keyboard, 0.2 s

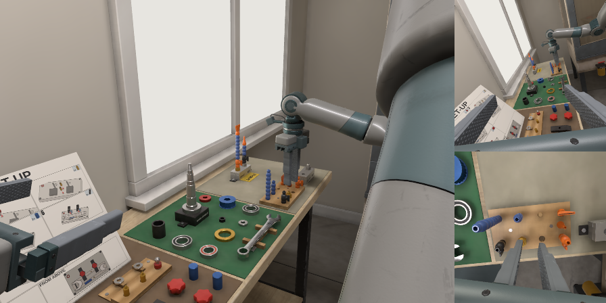R 210 453 1063, 1 100 1, 70 -1 72, 30. L -208 196 387, 25 22 94, 94 19 -29, 128. Base. Camera 525, 0 31 95, 100 1 0

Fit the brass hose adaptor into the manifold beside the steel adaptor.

R> a4 f3 s9 q7
